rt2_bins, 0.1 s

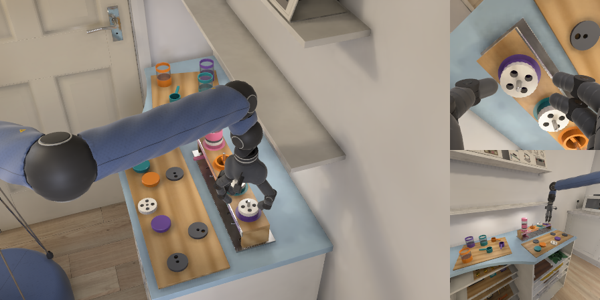R 810 -568 134, 6 11 -99, -68 73 4, 68, tips 0 -47 173, 15 44 173, -15 44 173. Camera 364 -1402 1152, 31 68 -66, 90 -43 -1

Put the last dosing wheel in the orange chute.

0 113 137 130 128 128 128 131 128 128 128 128 128 128 128 128 128
